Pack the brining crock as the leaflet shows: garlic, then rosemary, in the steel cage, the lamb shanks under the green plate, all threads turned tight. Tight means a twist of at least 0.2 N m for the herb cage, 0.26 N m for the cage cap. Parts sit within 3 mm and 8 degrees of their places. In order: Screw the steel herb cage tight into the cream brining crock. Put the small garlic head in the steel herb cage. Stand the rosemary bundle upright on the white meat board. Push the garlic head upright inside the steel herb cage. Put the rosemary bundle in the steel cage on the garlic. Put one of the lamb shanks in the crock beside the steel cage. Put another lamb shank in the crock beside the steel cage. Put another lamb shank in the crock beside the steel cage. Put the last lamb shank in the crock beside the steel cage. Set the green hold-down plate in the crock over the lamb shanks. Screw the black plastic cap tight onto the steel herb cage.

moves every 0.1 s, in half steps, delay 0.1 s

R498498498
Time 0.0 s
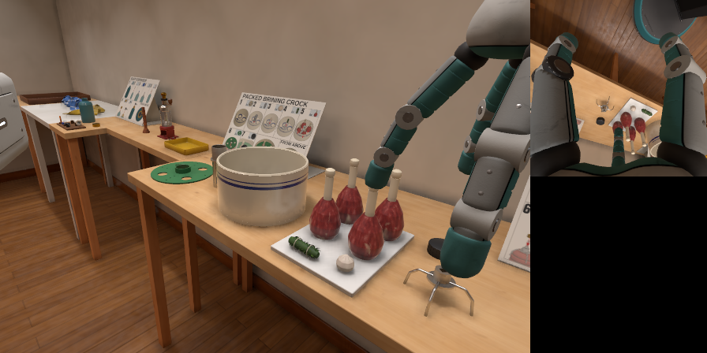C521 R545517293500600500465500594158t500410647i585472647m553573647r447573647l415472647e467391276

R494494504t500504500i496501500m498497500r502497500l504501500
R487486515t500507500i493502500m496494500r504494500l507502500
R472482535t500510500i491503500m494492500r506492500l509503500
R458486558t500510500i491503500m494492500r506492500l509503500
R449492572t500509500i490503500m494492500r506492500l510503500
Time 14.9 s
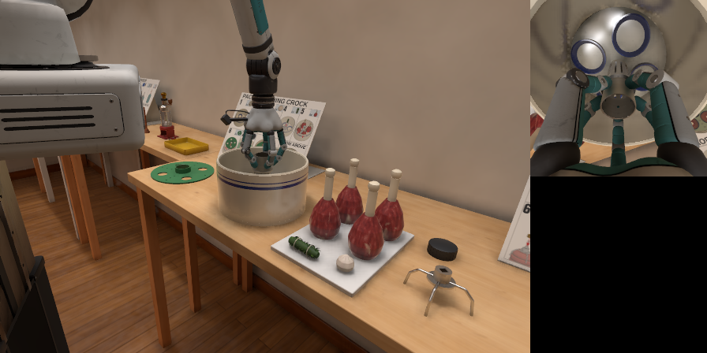C521 R503563452501600500572499569041t500471645i527491645m516523645r483522645l473490645e472417401

R496502496500608500500
R496502496500606500500
R496502496500606500500
R496502498500608500500
R496502498502610500500
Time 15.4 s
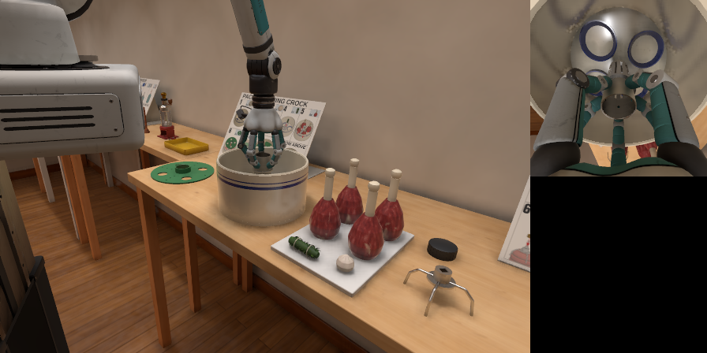C521 R503563452500600500595500469041t500471645i527491645m517523645r483523645l473491645e472417401

R496502498502610500500
R498502498500608500500
R498502498500606500500
R498502498500606500500
R498502498502608500500
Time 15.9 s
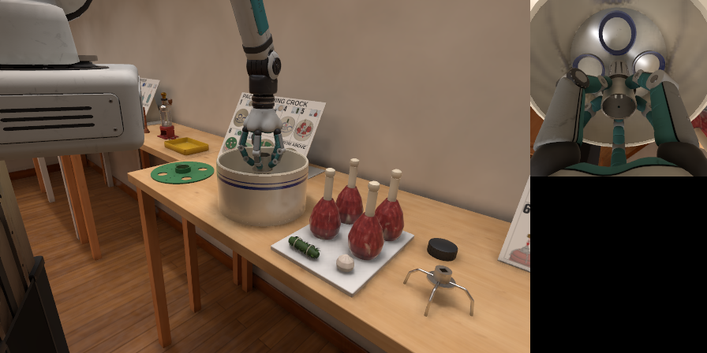C521 R503563452500600500535500406041t500471645i527491645m517523645r484523645l473491645e472417401

R498502498502582500500
R498502496500540500500
hold
hold
R500496498
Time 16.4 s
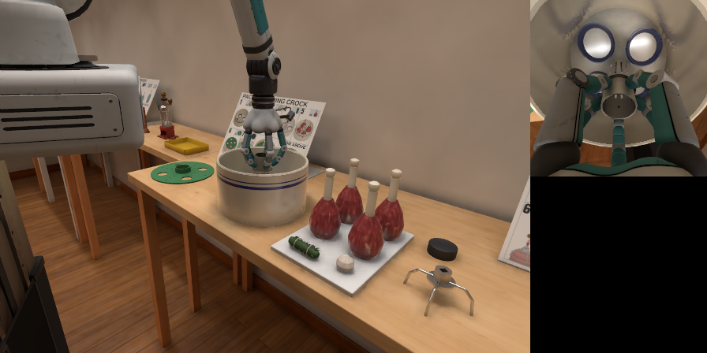C521 R503564452500600500470500405041t500471645i528491645m517523645r484523645l473491645e472417401

hold
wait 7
R498500496500498500500t500508497i489502496m495492496r504492496l510501496
R498504496500496500500t500502499i497500499m499498499r501498499l502500499
R498504496502494500500t500499500i501500500m500501500r500501500l499500500
R498502496500490500500m501500500r500501500
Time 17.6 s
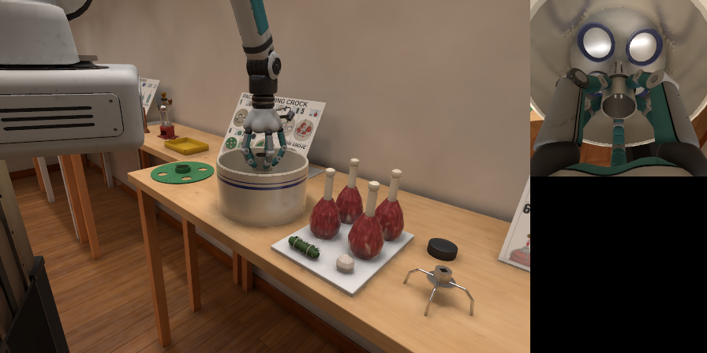C521 R503564452500600500471500404042t500471645i528491646m517523645r483523645l473491645e472417401

R498502496500480500500t500499500i501499500m501500500r500501500l499500500
R498502496500464500500t500499500m501500500r500501500
R498498496500436500500m501501500l499500500
R498496496500410500500m501500500r500501500
R498496496500400500500
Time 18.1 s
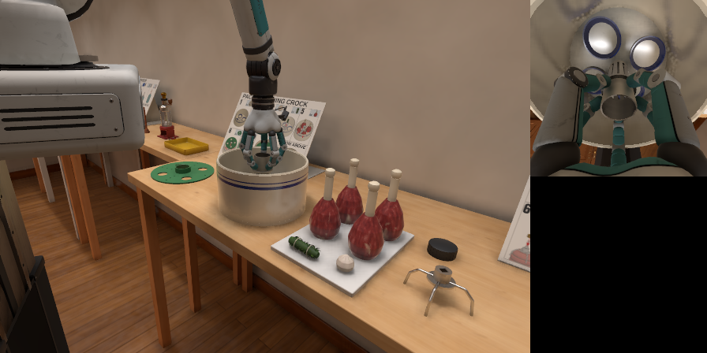C521 R503564452501600500501500400046t500469646i530491646m518525646r482525646l471490645e472417401

R498498498500398500500
R498498498500396500500
R498496496500396500500
R500496496500396500500
R500498498500396500500
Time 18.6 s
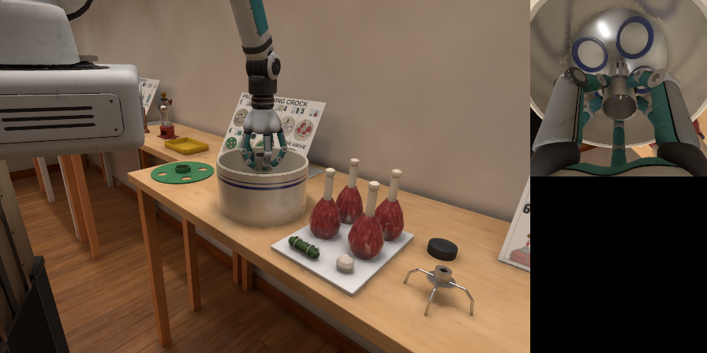C521 R502564452501600500576500435047t500469646i530490646m519525646r482526646l470491645e472417401

R498498498500398500500
R498496498500398500500
R498496498500396500500
R500496496498396500500r500499500
R500498496500396500500
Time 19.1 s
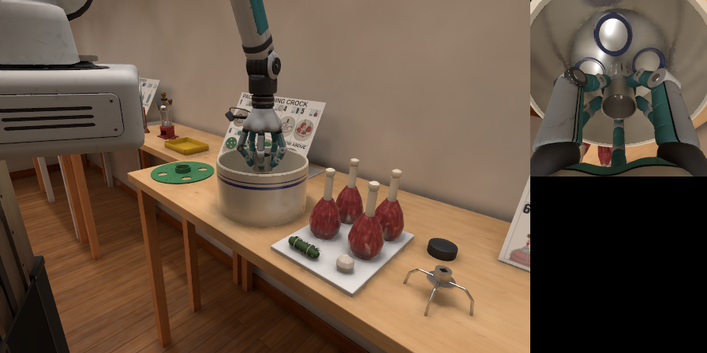C521 R502563452500600500597500525048t500469646i530490646m519525646r482526646l470491645e472417401

R498498498500396500500
R498498498500398500500
R498496498500398500500
R500496498500396500500
R500496498500396500500r502500500
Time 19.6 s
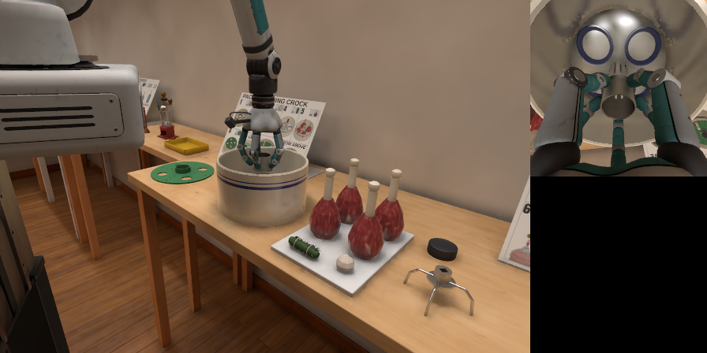C521 R502563452500600500526500597048t500469646i530490646m519525646r481525646l470490645e472417401

R498498496500396500500
R498498496500398500500r501500500
R498496498500398500500
R498496498500396500500
R498498498500396500500
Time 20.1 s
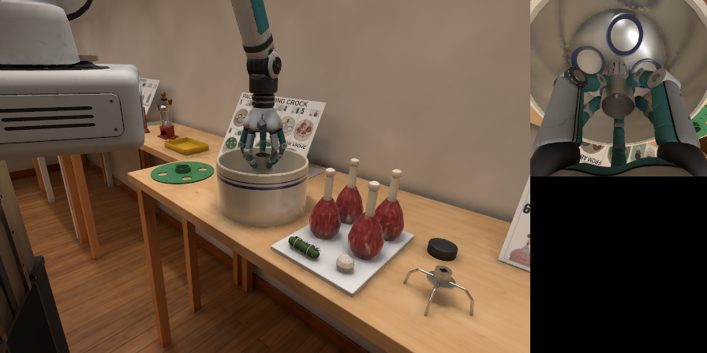C521 R503563452500600500436500577047t500469646i530490646m519525646r482526646l470490645e472417401

R500498496500396500500
R500496496500396500500
R498496498502398500500
R498496498502398500500
R500496496500396500500
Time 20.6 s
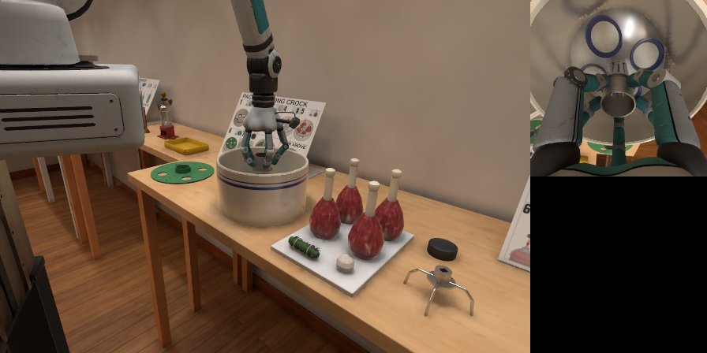C521 R503563452500600500400500500047t500468646i530490646m519525646r482526646l470490645e472417401

R500498496500396500500
R498498498500424500500
R498498498500466500500
hold
hold
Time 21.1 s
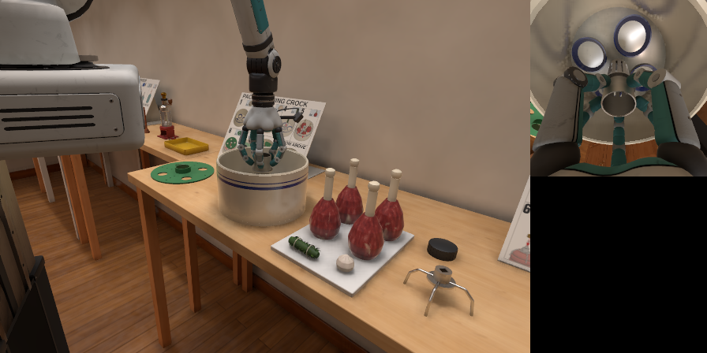C521 R503562452500600500432500427047t500468646i530490646m519525646r482526646l470490645e472417401

Rt500500501i500500501m500500501r500499501l500500501
R498498496502504500500t500503501i497501501m498498501r502496501l502501501
R498498496502508500500
R500498498500516500500t500499500i498500500m497497500l504501501
R500498498500550500500t500502499i498501499m499499500r501498499l501500500
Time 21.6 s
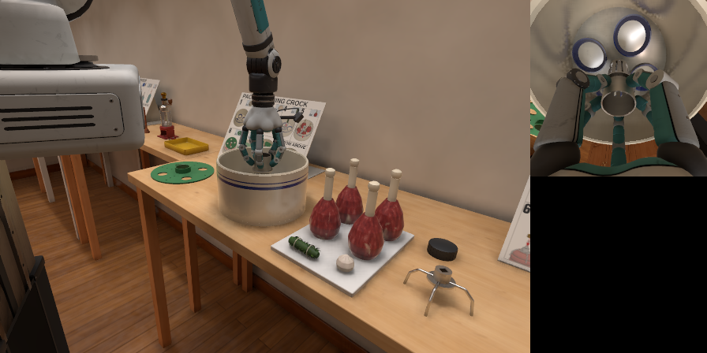C521 R503562452500600500429500430044t500469647i529490647m518524647r483524647l471491647e472416401

R498498498500586500500t500507498i492503497m495494497r505492496l507501497
R498498496500602500500t500512495i485506493m491488493r509486492l514504493
R500498496500606500500t500514494i481507491m489485491r512483490l518505491
R500498496500606500500
R498496496500606500500
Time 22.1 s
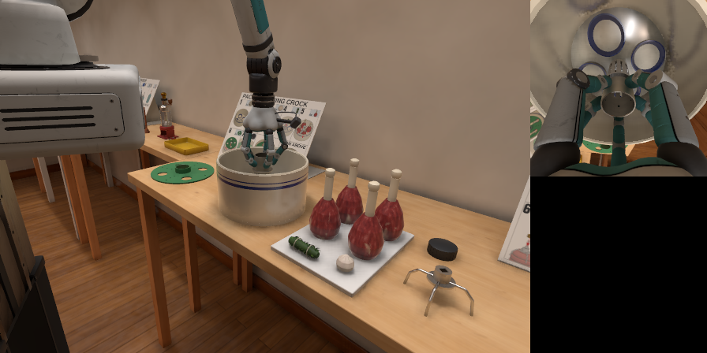C521 R503563452500600500400500504041t500471646i527491646m516522646r484523647l472492646e472416401

R498496496500606500500
R498498496500606500500
R498496496500606500500
R498496496500606500500
R498498496500606500500
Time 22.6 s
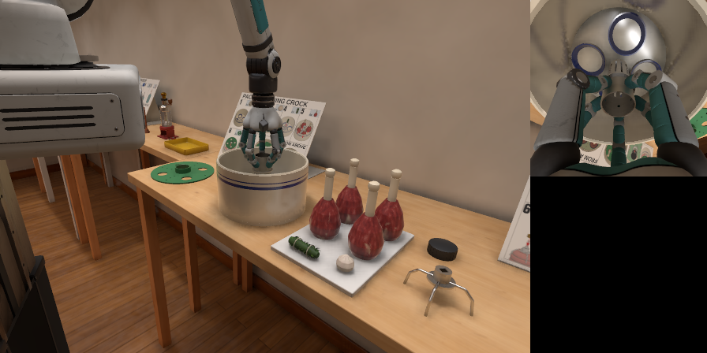C521 R503563452500600500448500585041t500471646i527491646m516522646r484523647l472492646e472416401

R498496496500606500500
R498496496500606500500
R498498496500606502500
R498496494500604502500
R496496494500606500500
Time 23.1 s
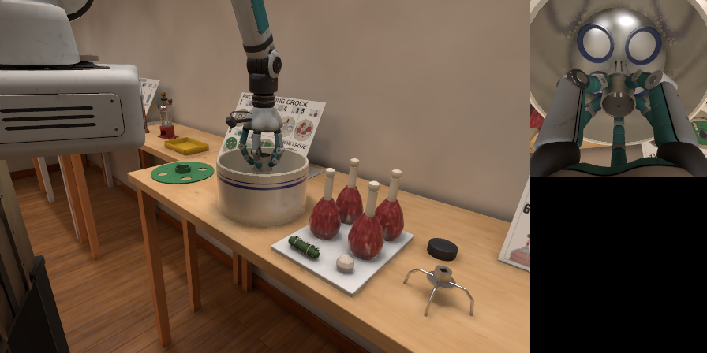C521 R503563452500600500542500591041t500471646i527491646m516522646r484523647l472492646e472417401

R496498496500606500500
R496496496500606500500
R496496496500606500500
R496498496500606500500
R496496496500606500500
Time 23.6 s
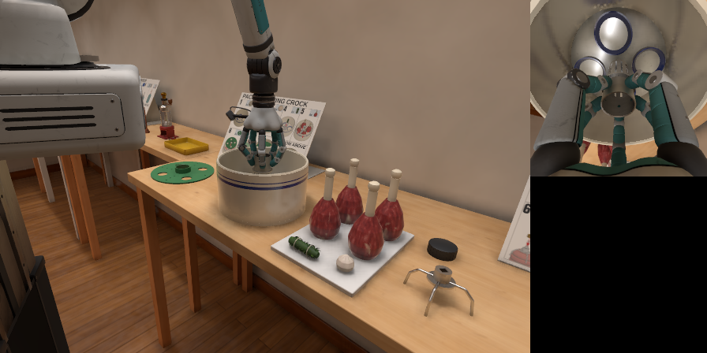C521 R503563452500600500599500515041t500471646i527491646m516523646r484523647l472492646e472417401

R496496496500606500500
R496498496502606500500
R496496496502606500500
R496496498500604500500
R496496498500604500500m489487493r510482491l516503493
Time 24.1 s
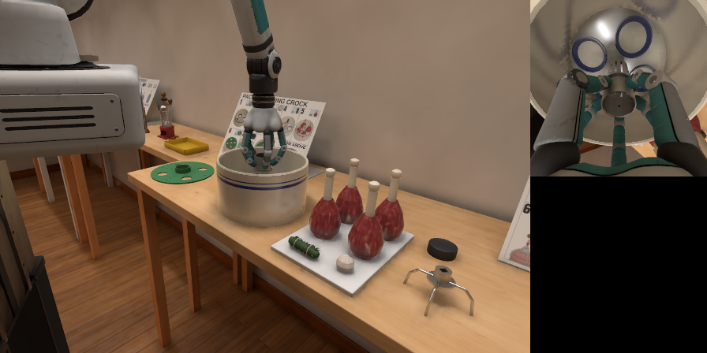C521 R503563452500600500568500426041t500471646i527491646m517522646r485523647l473493646e472416401

R496496498500606500500
R498496498500606500500
R498498498500606500500
R498498498502578500500
R498496498502536500500
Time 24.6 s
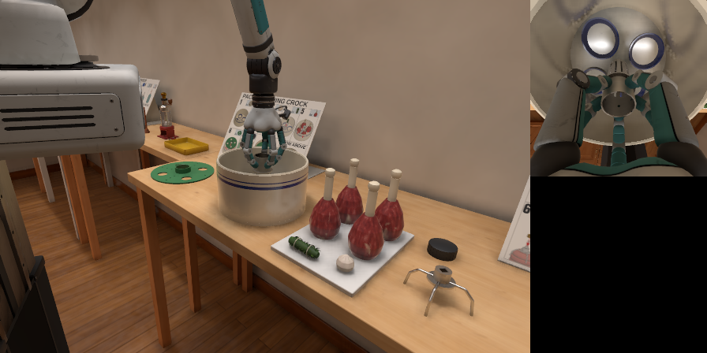C521 R503563452500600500479500402041t500471646i527491646m516523646r484523647l473492646e472417401

R498496498500510500500
hold
hold
Ri483505492r511484491
R498496498500496500500t500506498i492503497m495494497r505492496l508502497
R498496498500494500500t500499500i500500501m500499500r500499500l500500501
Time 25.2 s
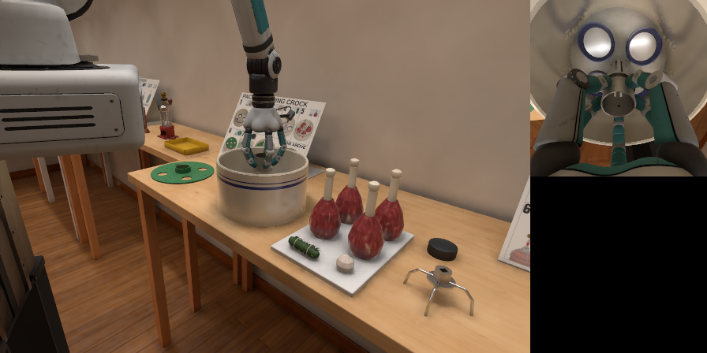C521 R503563452500600500471500404041t500471646i527491646m516523646r484523647l472492646e472417401

R498498498500494500500i501500500m501500500r500501500l499500500
R498498498502492500500m501500500
R498498498502480500500t500500499i500499499m500500499r500501499l499500499
R498498498500464500500t500499499i500499499m501501499r499501499
R500498498500434500500t500497500i502498499m502502499r498503500l497499500
